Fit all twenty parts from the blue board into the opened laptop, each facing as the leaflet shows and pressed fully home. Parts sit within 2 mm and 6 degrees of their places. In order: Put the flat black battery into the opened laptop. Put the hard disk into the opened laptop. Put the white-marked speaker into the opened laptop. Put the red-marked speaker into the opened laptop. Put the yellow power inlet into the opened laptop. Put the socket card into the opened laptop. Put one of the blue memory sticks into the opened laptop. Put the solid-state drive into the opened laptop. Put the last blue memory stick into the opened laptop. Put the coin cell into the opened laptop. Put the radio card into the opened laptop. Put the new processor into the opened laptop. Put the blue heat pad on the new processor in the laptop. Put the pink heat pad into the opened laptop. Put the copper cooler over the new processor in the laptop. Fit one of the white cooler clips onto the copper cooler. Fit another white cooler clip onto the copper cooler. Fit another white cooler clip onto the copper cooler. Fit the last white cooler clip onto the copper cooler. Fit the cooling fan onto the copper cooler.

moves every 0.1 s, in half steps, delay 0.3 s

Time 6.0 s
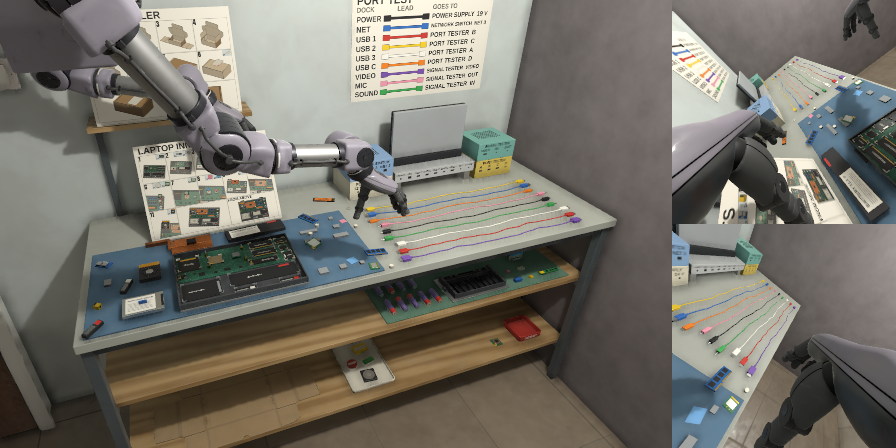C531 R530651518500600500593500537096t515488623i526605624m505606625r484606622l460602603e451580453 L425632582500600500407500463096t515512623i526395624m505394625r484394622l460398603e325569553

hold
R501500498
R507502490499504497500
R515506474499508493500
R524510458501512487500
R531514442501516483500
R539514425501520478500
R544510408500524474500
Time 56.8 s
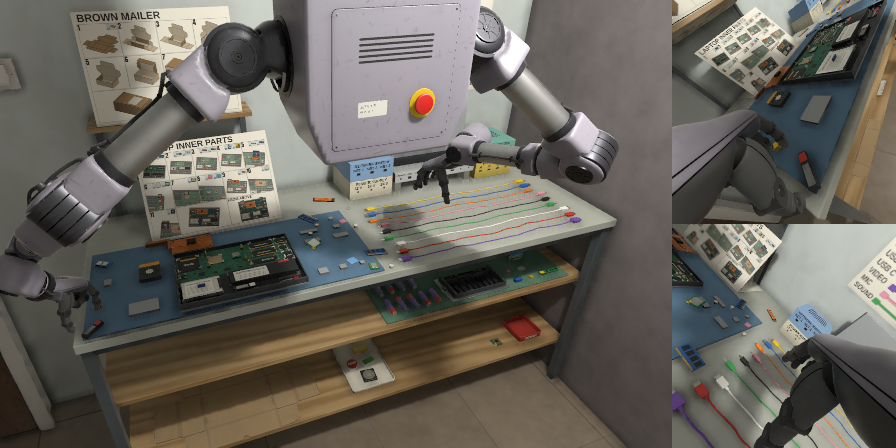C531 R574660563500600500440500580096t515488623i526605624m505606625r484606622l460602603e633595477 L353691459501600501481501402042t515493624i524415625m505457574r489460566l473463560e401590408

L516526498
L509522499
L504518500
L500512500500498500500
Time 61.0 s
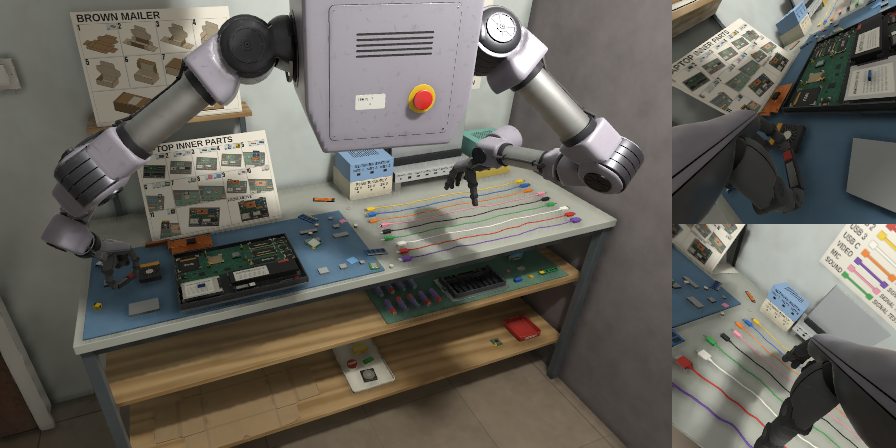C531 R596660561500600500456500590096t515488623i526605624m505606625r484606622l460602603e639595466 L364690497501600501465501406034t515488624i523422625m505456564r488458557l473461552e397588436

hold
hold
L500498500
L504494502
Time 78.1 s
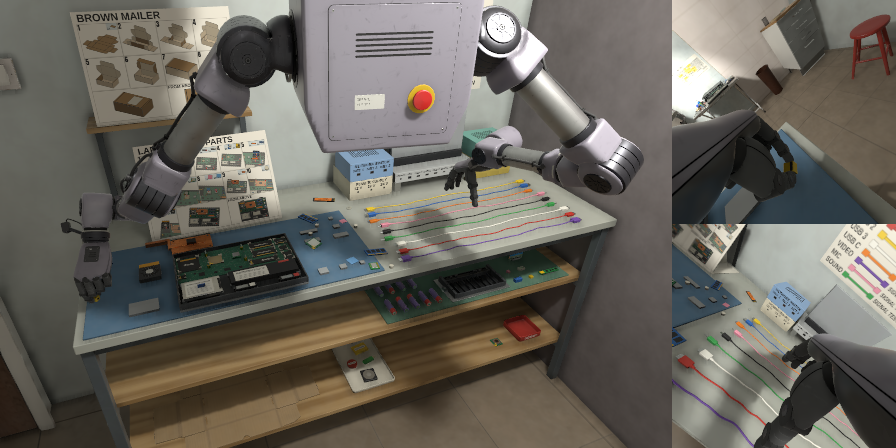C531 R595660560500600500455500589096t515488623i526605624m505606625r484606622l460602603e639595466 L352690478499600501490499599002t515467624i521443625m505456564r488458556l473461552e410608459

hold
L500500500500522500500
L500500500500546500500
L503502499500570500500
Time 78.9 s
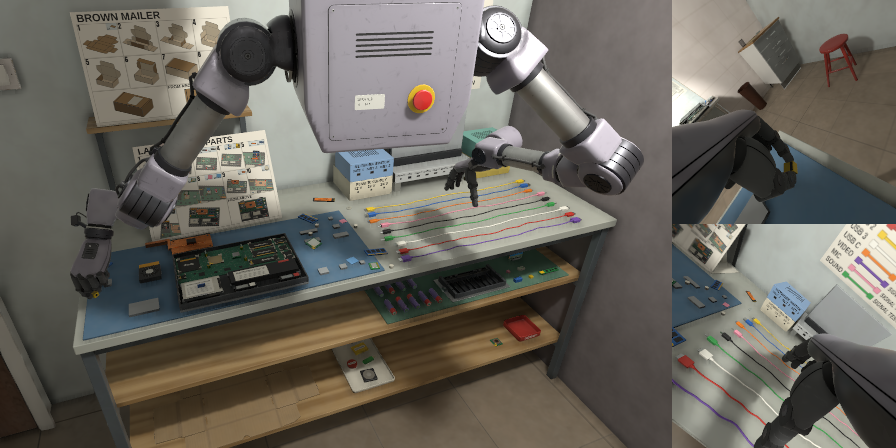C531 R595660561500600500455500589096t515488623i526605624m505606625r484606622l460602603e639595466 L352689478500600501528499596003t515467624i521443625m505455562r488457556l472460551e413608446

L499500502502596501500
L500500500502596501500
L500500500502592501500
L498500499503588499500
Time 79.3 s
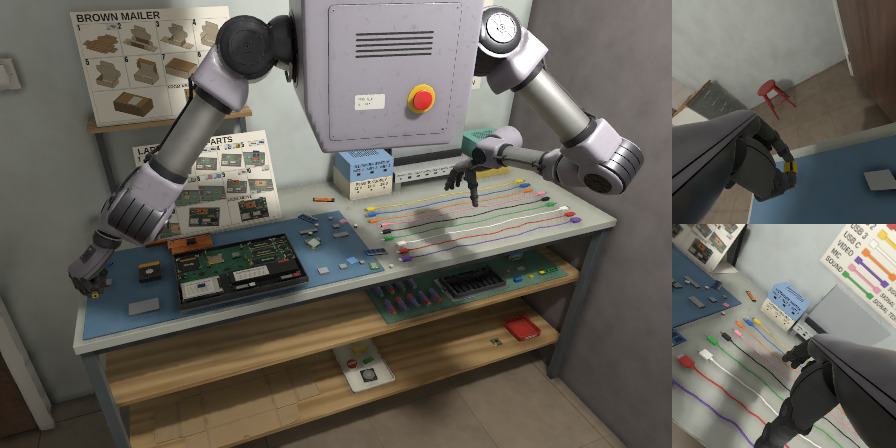C531 R595660561500600500455500589096t515488623i526605624m505606625r484606622l460602603e639595466 L352689478501600500584499554003t515467624i521443625m505455562r488457556l472460551e415603428

L502500501503580499500
L514500508503560499500
L532500518503546499500
L556500537503540499500
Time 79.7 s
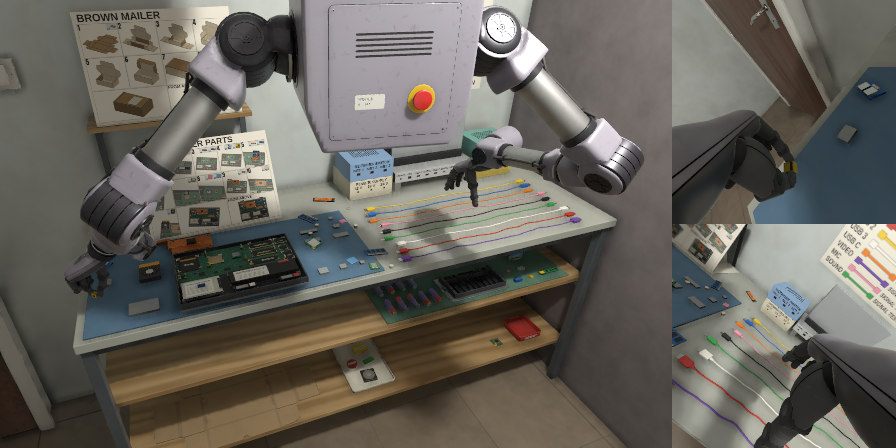C531 R595660560500600500455500589096t515488623i526605624m505606625r484606622l460602603e639595466 L352689478501600499600499491003t515467624i521443625m505455562r488457556l472460551e412593417

L579500549503538499500
L591502556503536499500
L593502557501536498500
L594500560502538496500
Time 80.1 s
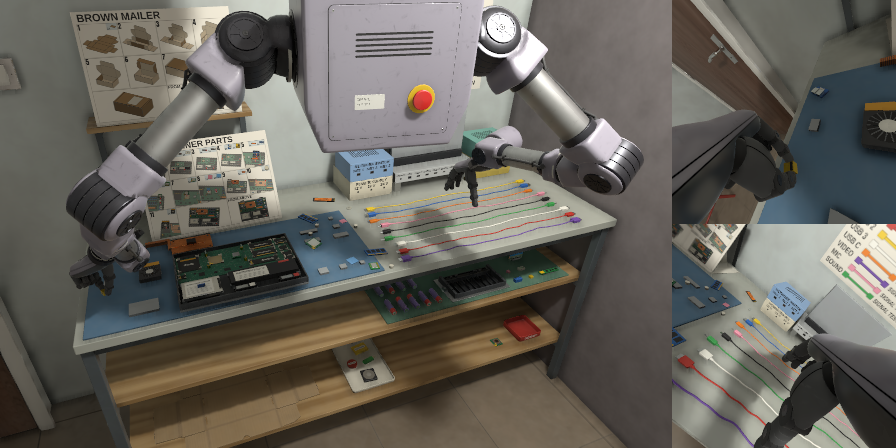C531 R595660560500600500455500589096t515488623i526605624m505606625r484606622l460602603e639595466 L361689484501600500590499457003t515467624i521443625m505455562r488457556l472460551e415593414

L594498560503538497500
L587502555503530499500
L579504549501522498500
L558504538501514498500
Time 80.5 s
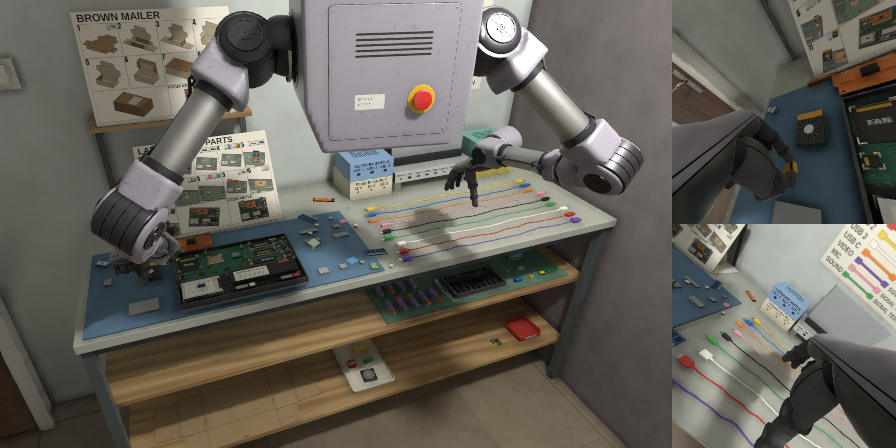C531 R595660561500600500455500589096t515488623i526605624m505606625r484606622l460602603e638595466 L381689496502600500575499434003t515467624i521443625m505455562r488457556l472460551e425601413

L534504521
L512502507t503493499
hold
hold
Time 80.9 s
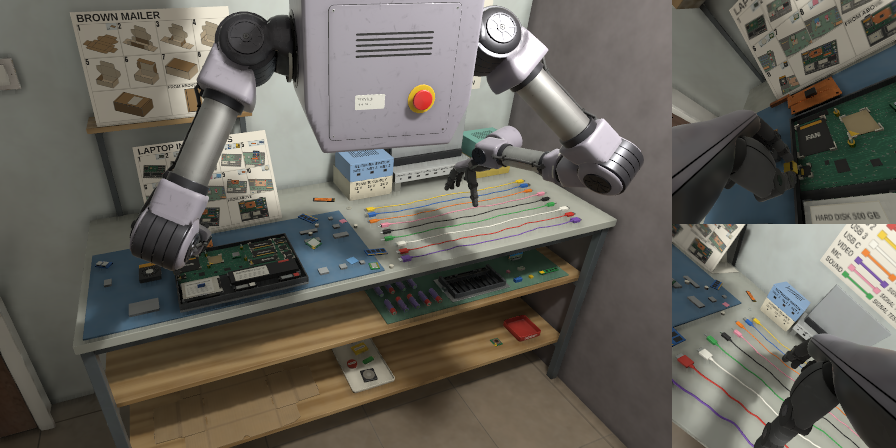C531 R595660561500600500455500589096t515488623i526605624m505606625r484606622l460602603e638595466 L396689506502600501565499424003t515467624i521443625m505455562r488457556l472460551e435608416

L500500500
hold
hold
hold
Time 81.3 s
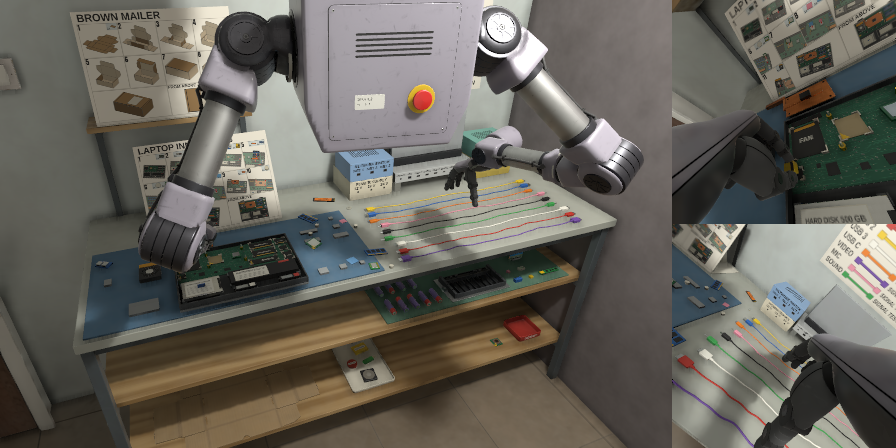C531 R595660561500600500455500589096t515488623i526605624m505606625r484606622l460602603e639595466 L397690506502600501565499424003t516467624i521443625m505455562r488457556l472460551e435609416

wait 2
L498506499497506501500
L498510499497512503500t501492497
L498514499497512503500
L499514497497508501500
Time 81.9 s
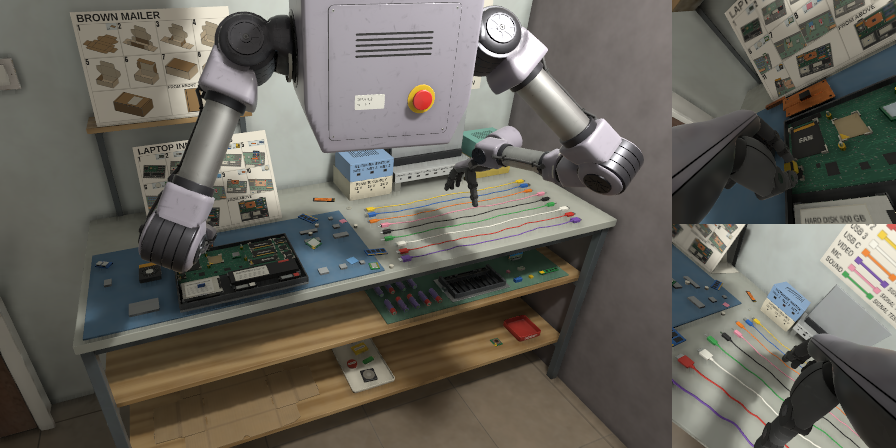C531 R595660561500600500455500589096t515488623i526605624m505606625r484606622l460602603e639595466 L397690506503600501565499424003t516467624i521443625m505455562r488457556l472460551e435609416

L501514498
L500512500500502500500
L500508500
L500506500
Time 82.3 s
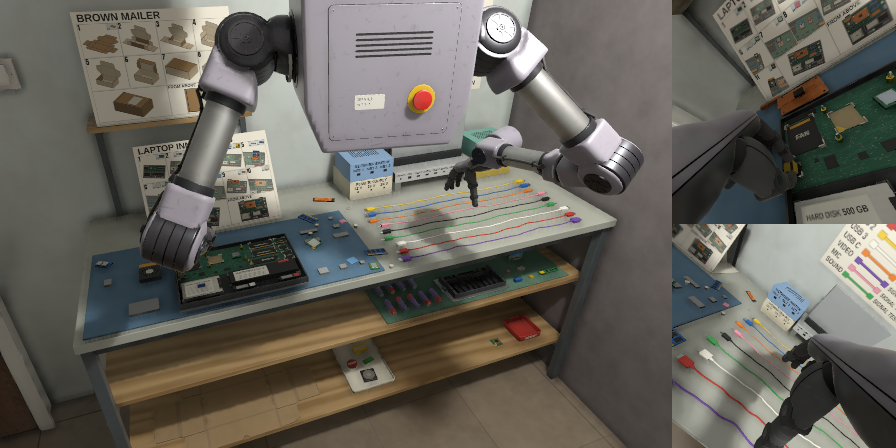C531 R595660561500600500455500589096t515488623i526605624m505606625r484606622l460602603e639595466 L397693506501600499559498419003t515467624i521443625m505455562r488457556l472460551e436610417

L500504500
hold
hold
Lt501496499i500504499
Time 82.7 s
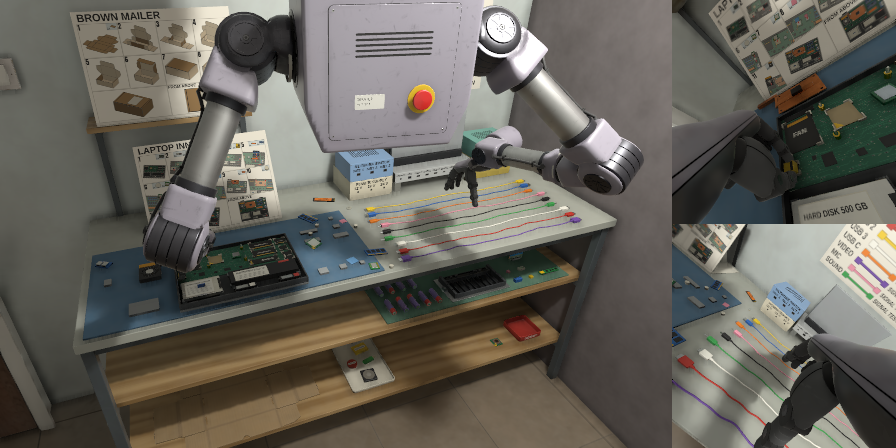C531 R595660561500600500455500589096t515488623i526605624m505606625r484606622l460602603e639595466 L397694506501600499558498419003t515467624i521443625m505455562r488457556l472460551e436610418

L500500500t500499500i500500501
Lt500501500i500499500
hold
Lt500501500i500499499
Lt500501500i500499500
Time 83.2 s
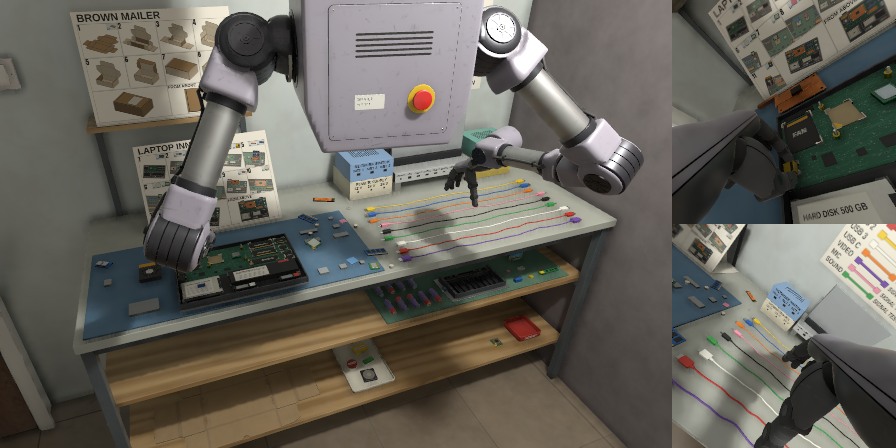C531 R595660561500600500455500589096t515488623i526605624m505606625r484606622l460602603e639595466 L397694506501600499558498419004t515468624i521442626m505455562r488457556l472460551e436610418

Lt500503500i500497500
Li500497500
Lt500501500i500496500
Lt500499500
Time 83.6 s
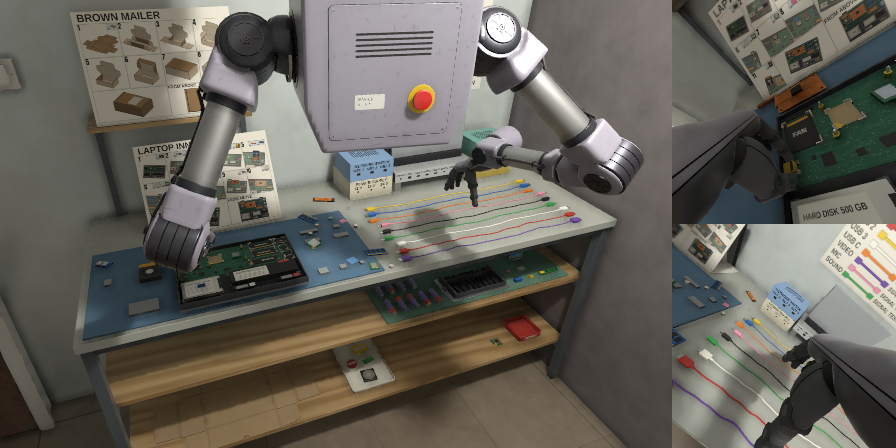C531 R595660561500600500455500589096t515488623i526605624m505606625r484606622l460602603e639595466 L397694506501600499558498419006t515469624i521442625m505455562r488457556l472460551e436610418

Lt500498500
L500498500i500496501
hold
L497498501
L499496502
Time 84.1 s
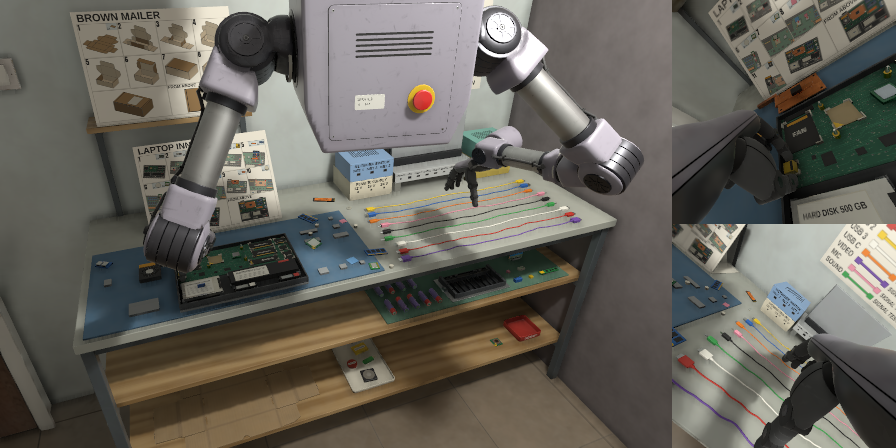C531 R595660560500600500455500589096t515488623i526605624m505606625r484606622l460602603e639595466 L397694506501600499558498419008t515470624i522440625m505455562r488457556l472460551e436610418

L499490502
L500488500
L499484497i500499500m500501503r500501503l500501502
L500482500t500501500m500501506r500501505l500501504
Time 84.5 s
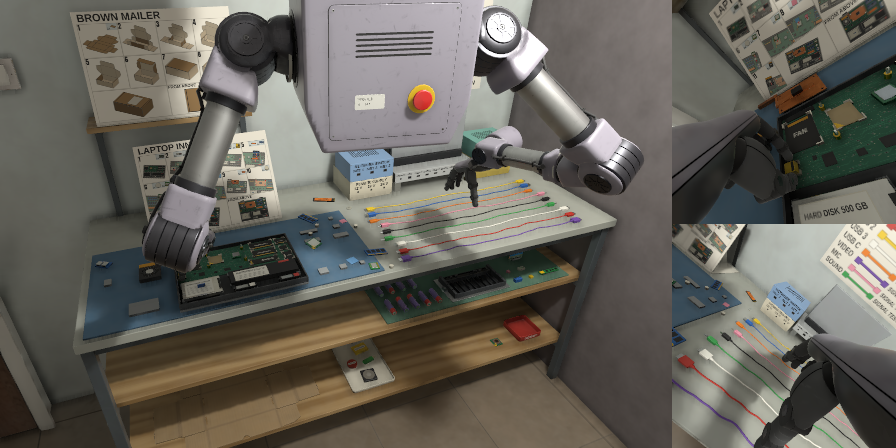C531 R595660561500600500455500589096t515488623i526605624m505606625r484606622l460602603e639595466 L397693506501600499558498419008t515470624i522438625m505455562r488457556l472460551e436610418

L500480500m500500507r500501505l500501504
L500486500m500500506r500501505l500501505
L500494500m500500506r500501505l500501504
Lr500501504l500501504
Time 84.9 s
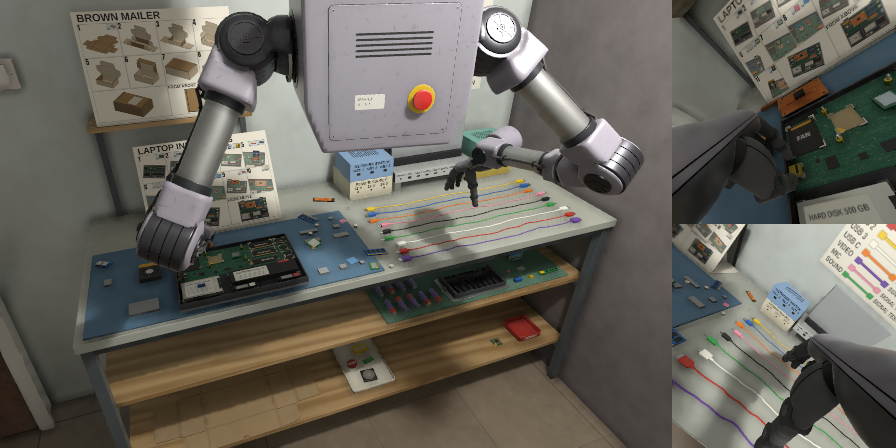C531 R595660561500600500455500589096t515488623i526605624m505606625r484606622l460602603e639595466 L397690506501600499558498419009t515470624i522436625m505456567r488458559l473461554e434608416

Lm500500503r500501503
hold
B504501500
B516503500
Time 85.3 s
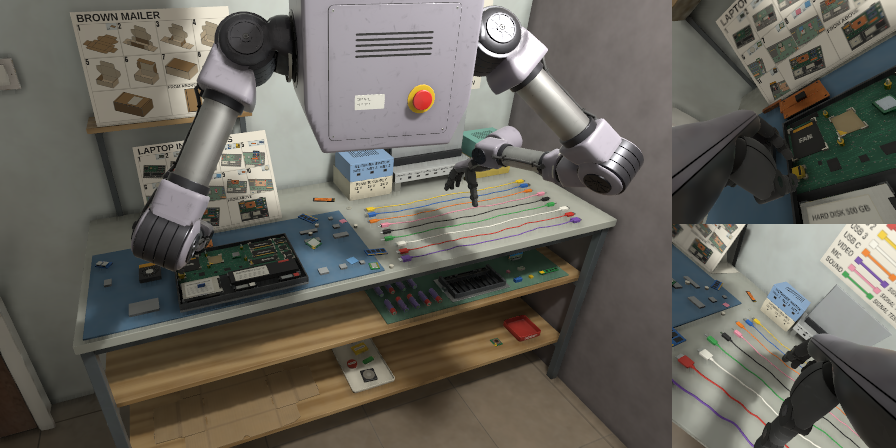C531 R595660561500600500455500589096t515488623i526605624m505606625r484606622l460602603e639595466 L397688506501600499558498419009t515470624i522436625m505456574r489460565l473463559e433607415

B532505500
B544507500
B547508499
B542507499
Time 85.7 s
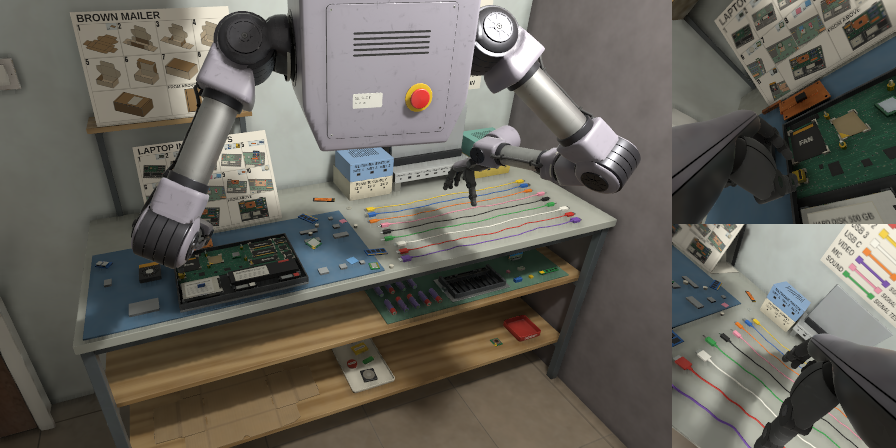C531 R593660566500600500455500589096t515488623i526605624m505606625r484606622l460602603e636595472 L395689511501600498558498419009t515470624i522436625m505456574r489460566l473463560e431607422

B529505500
B513502500
hold
hold
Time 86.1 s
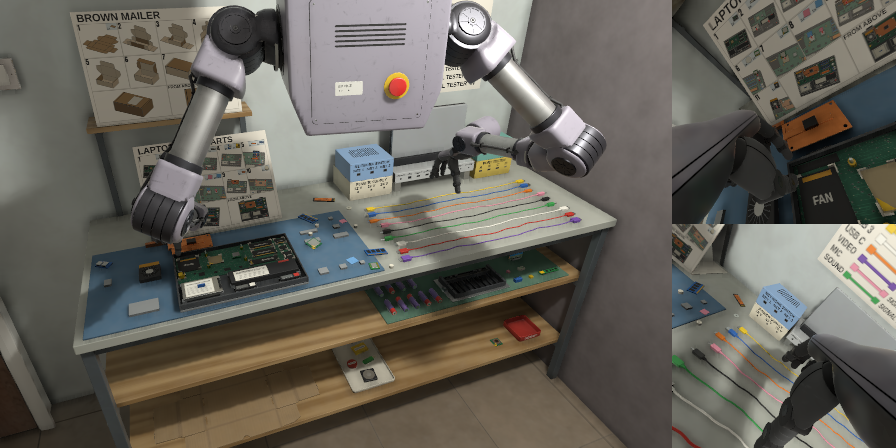C531 R586660584500600500455500590096t515488623i526605624m505606625r484606622l460602603e629595489 L387688530501600499558498419009t515470624i522436625m505456574r489460566l473463560e424607438

L501500498
hold
hold
hold
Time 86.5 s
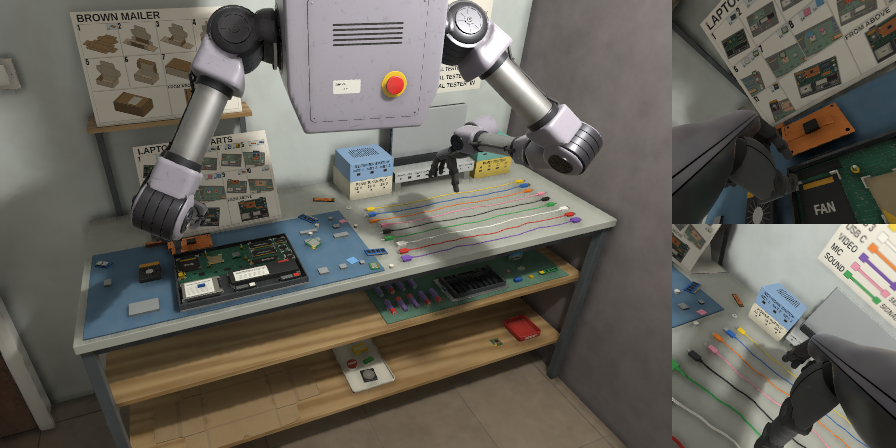C531 R586660583500600500455500590096t515488623i526605624m505606625r484606622l460602603e629595489 L388688529501600499558498419009t515470624i522436625m505456574r489460566l473463560e424607439

L488500497500494500500t500501500i500499500
L474500495500486500500
L453500493500478500500
L437500488500470500500
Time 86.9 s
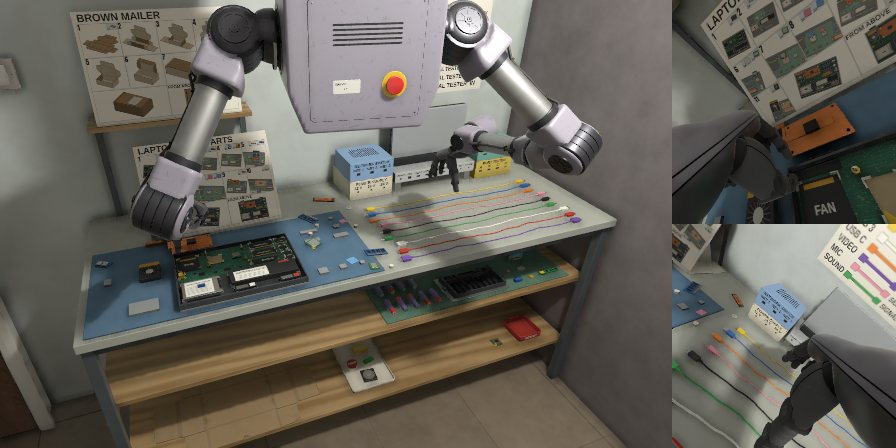C531 R586660583500600500455500590096t515488623i526605624m505606625r484606622l460602603e629595489 L387688529501600499559498420010t515470624i522436625m505456574r489460566l473463560e423607439

L428500486500464500500
L424500485499460502500
L424500485499462502500
L424500485499462502500
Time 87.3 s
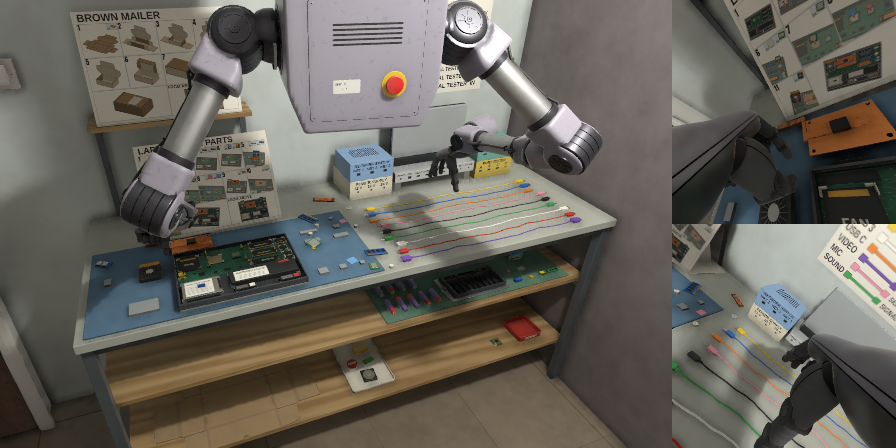C531 R586660583500600500455500590096t515488623i526605624m505606625r484606622l460602603e629595489 L374688527502600499575498434011t515471624i522435625m505456574r489460566l473463560e417605441

L422500484499462502500
L423502487500460500500
L423500487500460500500
L426500486499462502500
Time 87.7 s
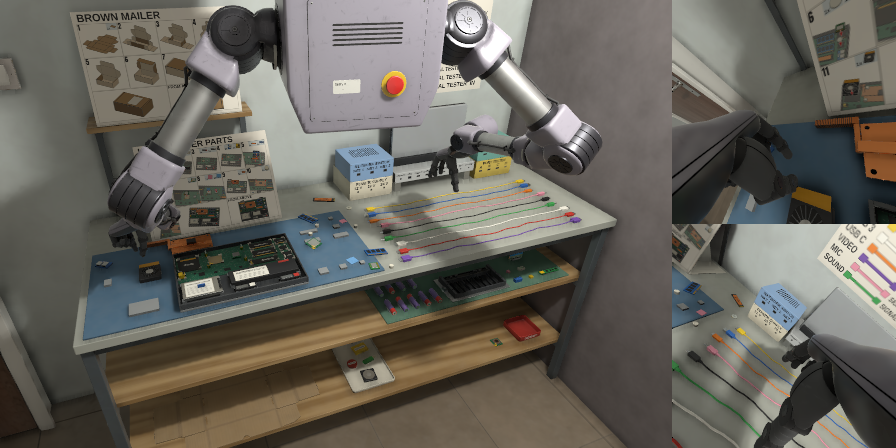C531 R586660583500600500455500590096t515488623i526605624m505606625r484606622l460602603e629595489 L358689523502600499591498458011t515471624i522435625m505456574r489460566l473463560e411604446

L426500486499464502500
L432500486499466502500
L447500491499474502500
L466500494500482500500
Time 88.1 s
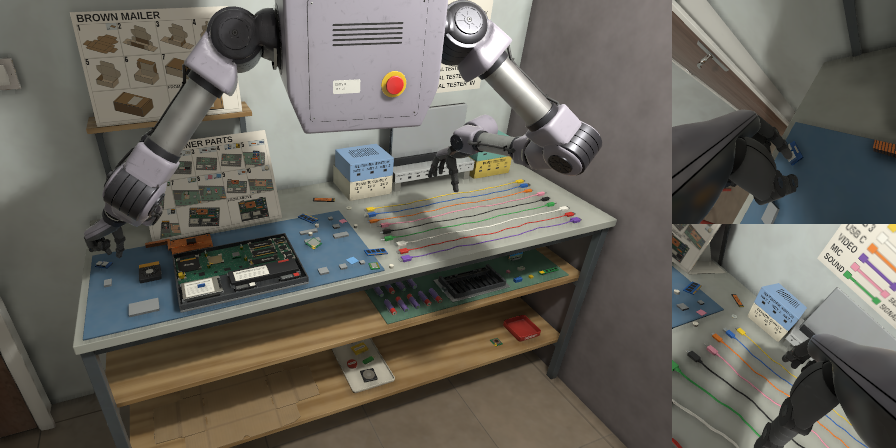C531 R586660583500600500455500590096t515488623i526605624m505606625r484606622l460602603e629595489 L341689520502600500599498485011t515471624i522435625m505456574r489460566l473463560e406604454

L484500497500490500500
hold
hold
hold
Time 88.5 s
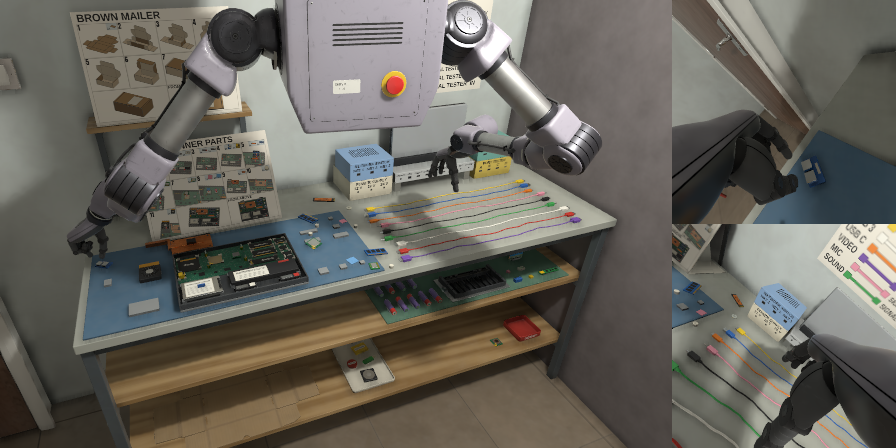C531 R586660584500600500455500590096t515488623i526605624m505606625r484606622l460602603e629595489 L333689519502600501600498500011t515471624i522435625m505456574r489460566l473463560e403605460

hold
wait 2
L502508505497500501500
L503516512497502501500
L505524519499502502500
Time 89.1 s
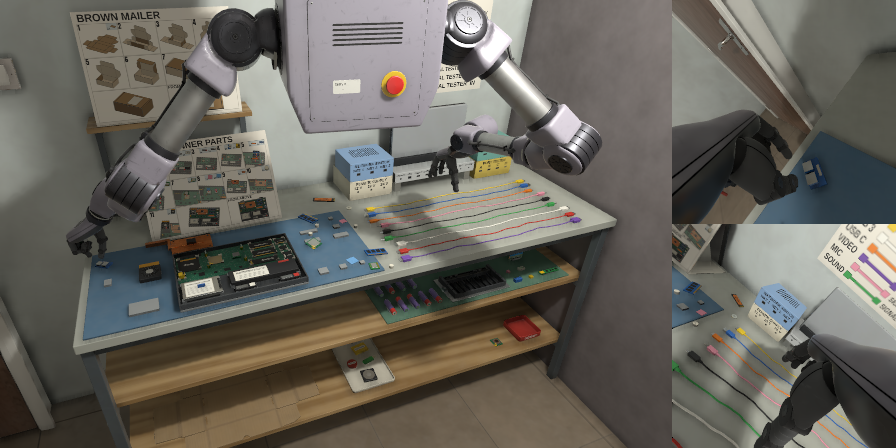C531 R586660584500600500455500590096t515488623i526605624m505606625r484606622l460602603e629595489 L333689519502600501600498500011t515471624i522435625m505456574r489460566l473463560e404605460

L506526518
L504522511
L501518503
L498512499
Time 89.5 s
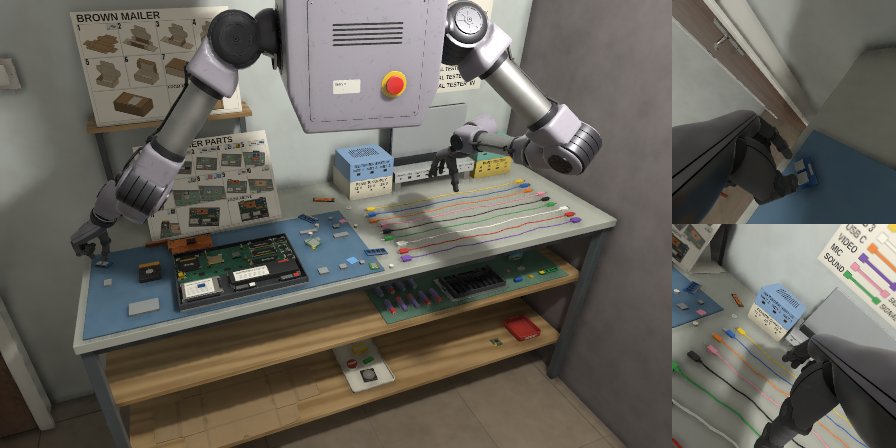C531 R586660584500600500455500590096t515488623i526605624m505606625r484606622l460602603e629595489 L334693522501600499600499499011t515471624i522435625m505456574r489460566l473463560e407609465

L500508500
L500504500
L500502500
hold
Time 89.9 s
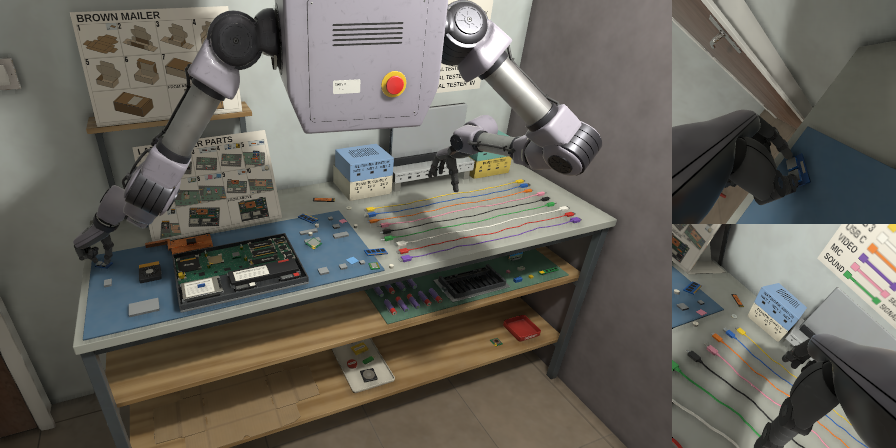C531 R586660584500600500455500590096t515488623i526605624m505606625r484606622l460602603e629595489 L334696523501600499600499499011t515471624i522435625m505456574r489460566l473463560e408611468

Li500501500
Lt500496500i499504500
hold
Li500499500
Lt500496500
Lt500496500
hold
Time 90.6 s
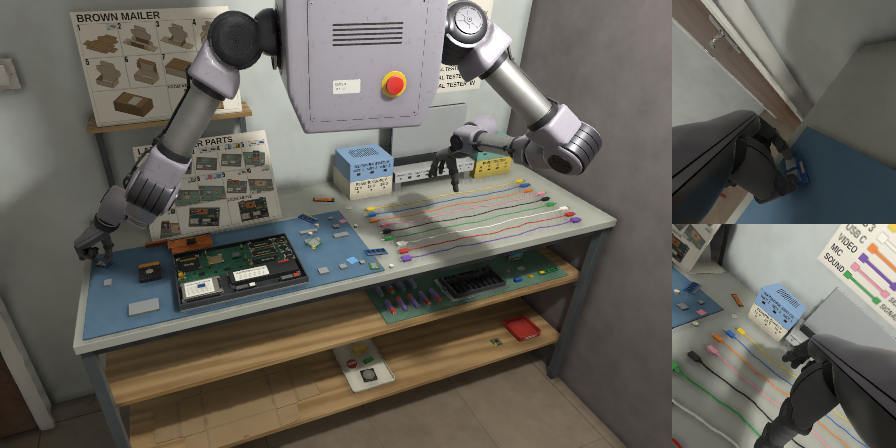C531 R586660584500600500455500590096t515488623i526605624m505606625r484606622l460602603e629595489 L334696523501600500600499499008t515470624i522437626m505456574r489460566l473463560e408611468

Lt501495500
Lt501495500
Lt501494500
Lt501493499
Lt501492499
L499500497t501492499
L499494497t501496499i500501500
L498480499t501493497i500507498m500500499r500500499l500500499
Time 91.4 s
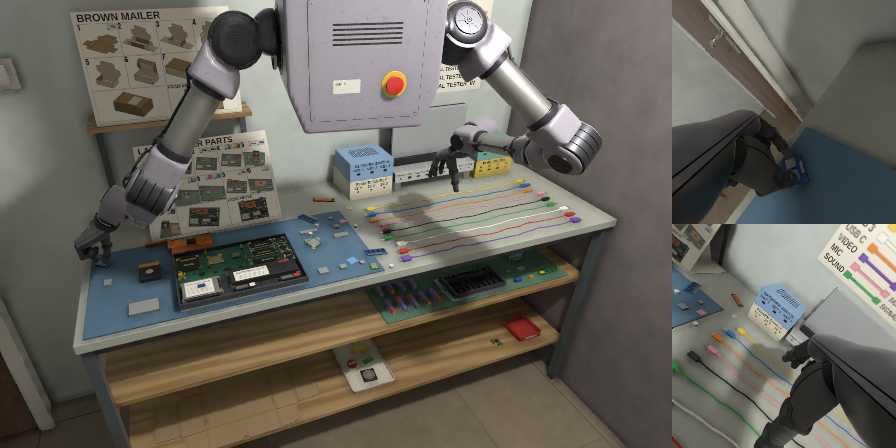C531 R586660584500600500455500590096t515488623i526605624m505606625r484606622l460602603e629595489 L334696523501600500600499499006t514466625i522435626m505456574r489460566l473463560e408611468

L499464502t501489496i499512497m500500497r500500497l500500497
L500450500t501486495i499514496
L500444500m500500497r500500497
L500442500m500500497r500500497l500500498
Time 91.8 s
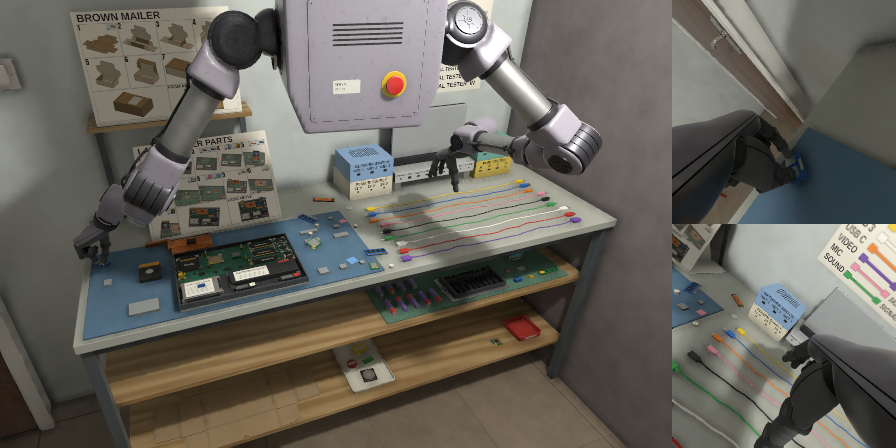C531 R586660584500600500455500590096t515488623i526605624m505606625r484606622l460602603e629595489 L334693523501600500600499499003t515463625i522435626m505456574r489460566l473463559e406609465

L499444502m500500497l500500498
L498452499m500500497r500500497l500500498
L500466500m500500497r500499497l500500498
L500484500
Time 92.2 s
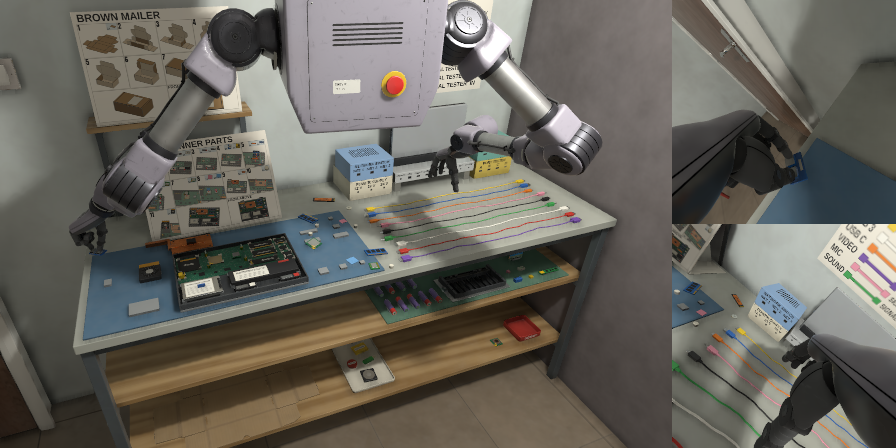C531 R586660584500600500455500590096t515488623i526605624m505606625r484606622l460602603e629595489 L334681523500600500600500499002t514462624i522435626m505456570r489460562l473463556e400601457

L500496500m500500497r500499497l500499498
L500500500
hold
Lm500499498r500499499l500499499 B500499500
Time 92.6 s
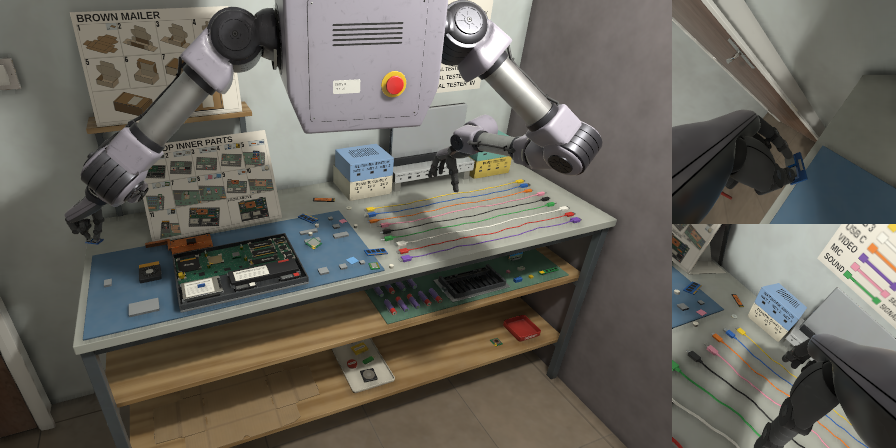C531 R586660584500600500455500590096t515488623i526605624m505606625r484606622l460602603e629595489 L334675522501600500600499499002t514462624i522435626m505456566r488459558l473462554e397597455

B501493497
B504483493
Lr500499500l500499499 B507469488
B510457483
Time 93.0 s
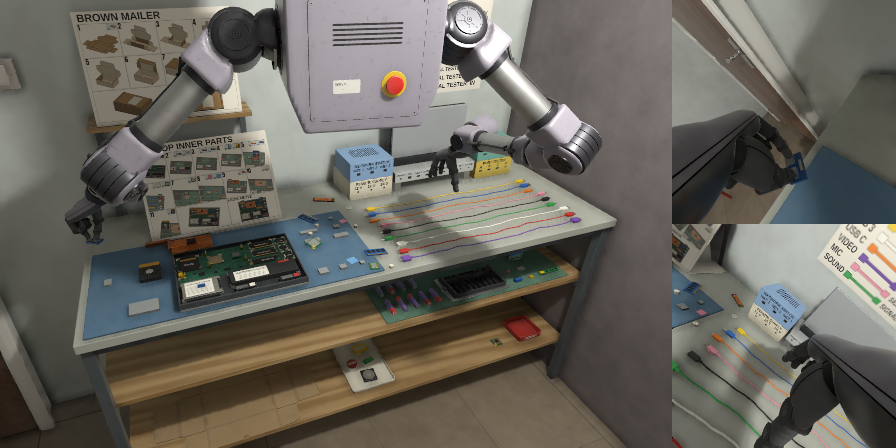C531 R586660584500600500456500590096t515488623i526605624m505606625r484606622l460602603e630595489 L334675523501600499600499499003t514462624i522435626m505456564r488458556l473461552e398597456

B512448479
B513443477
B514438475
B514437475
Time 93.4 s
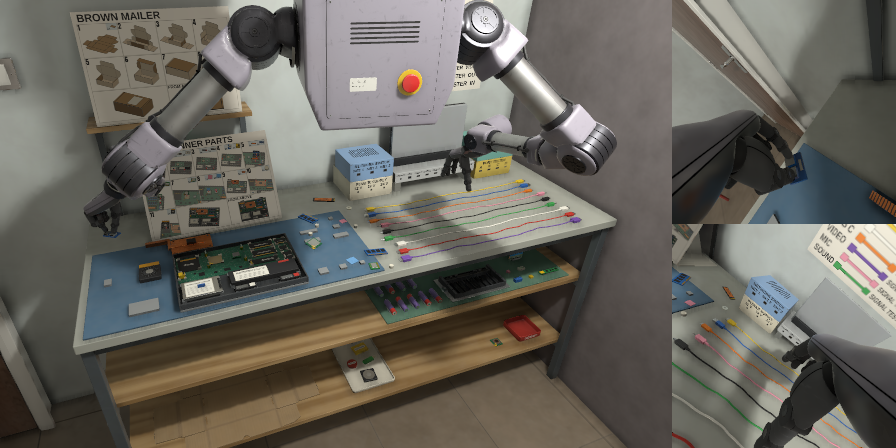C531 R604660587500600500459500591096t515488623i526605624m505606625r484606622l460602603e646595490 L350675536501600500600499495003t514462624i522435626m505455563r488457556l472460551e412597468

B514439476
B513444478
B511452480
B509463485
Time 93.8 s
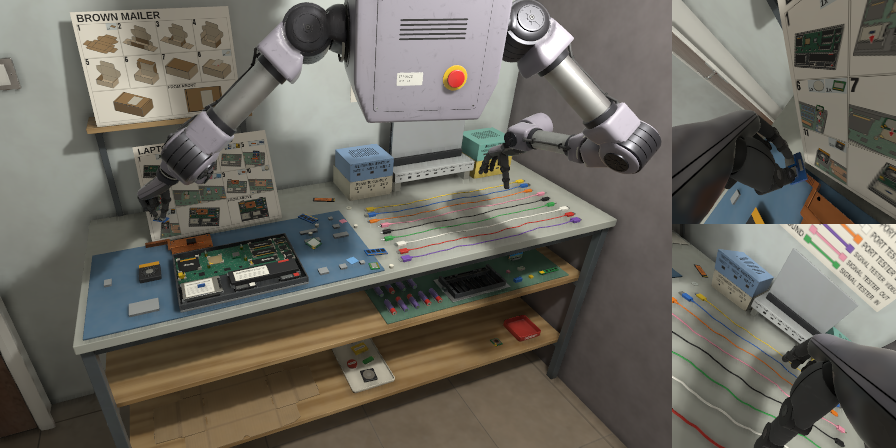C531 R635660591500600500466500594096t515488623i526605624m505606625r484606622l460602603e671595492 L378675559501600499599499488003t514462624i522435626m505455563r488457556l472460551e436597487

B506475490
B503487495
hold
hold
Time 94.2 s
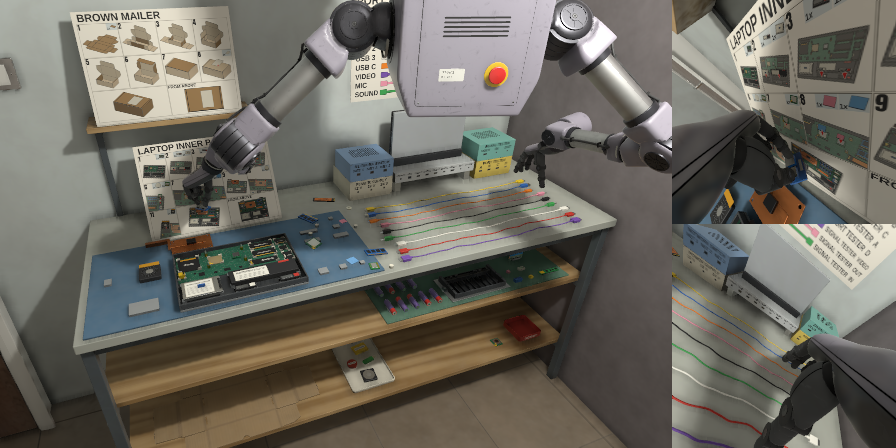C531 R659660592500600500471500596096t515488623i526605624m505606625r484606622l460602603e687595492 L401675574501600499598499483003t514462624i522435626m505455563r488457556l472460551e452597498

hold
hold
hold
hold
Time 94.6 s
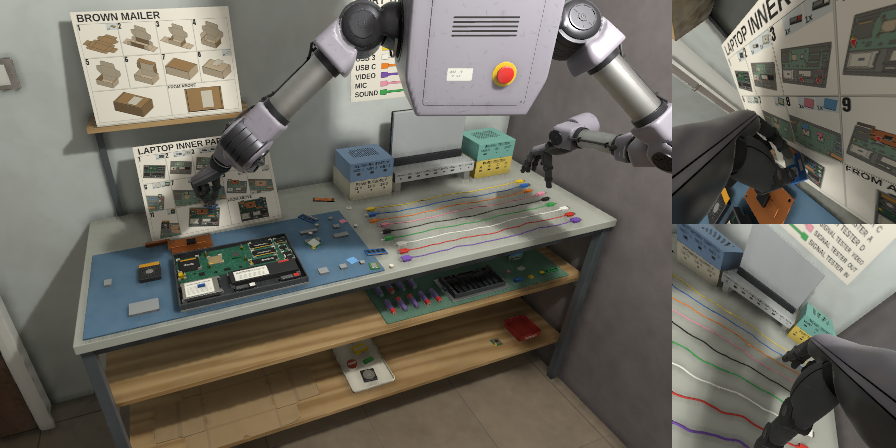C531 R661660592500600500472500596096t515488623i526605624m505606625r484606622l460602603e687595492 L402675575501600499598499482003t514462624i522435626m505455563r488457556l472460551e452597498

hold
L503498499500504500500
L507496499500508500500
L516496498500518500500
